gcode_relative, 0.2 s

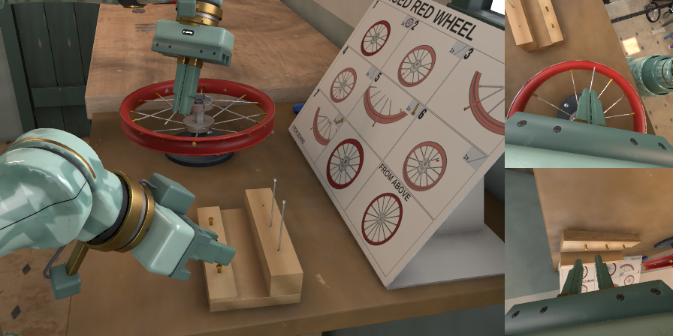R 673 -83 60, 45 61 -65, -81 59 -1, 22. L 541 170 103, -5 -45 -89, -99 11 1, 0. Base. Camera 806 -490 406, -19 84 -50, 97 24 3

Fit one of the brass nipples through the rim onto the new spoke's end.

T1 G91 G1 X0.5 Y-0.1 Z-5.8 A0.0 B0.0 C0.0 S19.1
T2 G91 G1 X-0.5 Y1.5 Z-7.4 A0.4 B-0.2 C0.0 S0.0
